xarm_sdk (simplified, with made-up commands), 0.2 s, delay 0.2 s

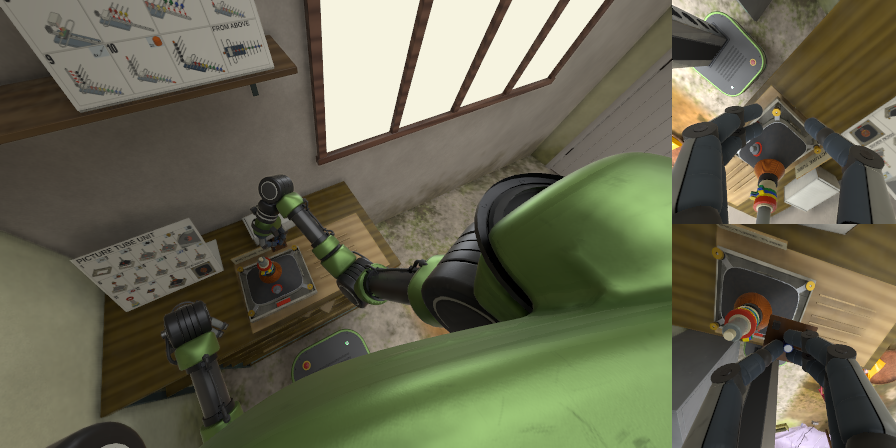R 508 6 1118, 0 -1 -100, 37 -93 1, 0, tips 0 -8 145, 12 9 146, -12 9 147. L 349 271 1073, 0 0 -100, 76 65 0, 46, tips 0 31 145, 12 -31 147, -12 -31 146. Base. Camera 94 -28 1820, 47 -23 -85, -43 -90 0
right.set_servo_cartesian([508.0, 5.5, 1117.9, 179.5, 0.2, 21.7])
right.set_gripper_position(0)
right.move_thumb(0.0, -8.3, 145.1)
right.move_index(11.5, 8.5, 146.4)
right.move_middle(-11.5, 8.7, 146.7)
left.set_servo_cartesian([348.7, 270.7, 1073.0, -179.8, 0.2, 130.5])
left.set_gripper_position(307)
left.move_thumb(0.0, 31.5, 144.9)
left.move_index(11.5, -31.5, 146.6)
left.move_middle(-11.5, -30.9, 146.2)
base.move(0.0, 0.0, 0.0)

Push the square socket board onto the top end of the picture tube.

right.set_servo_cartesian([501.1, 22.4, 1125.3, 179.9, 0.1, 23.4])
right.set_gripper_position(3)
right.move_thumb(0.0, -2.3, 142.5)
right.move_index(11.5, 4.1, 144.4)
right.move_middle(-11.5, 4.2, 144.7)
left.set_servo_cartesian([348.8, 270.6, 1073.1, -179.7, 0.2, 130.5])
left.set_gripper_position(308)
left.move_thumb(0.0, 31.5, 144.8)
left.move_index(11.5, -31.4, 146.7)
left.move_middle(-11.5, -31.5, 146.1)
base.move(0.0, -0.1, 0.0)
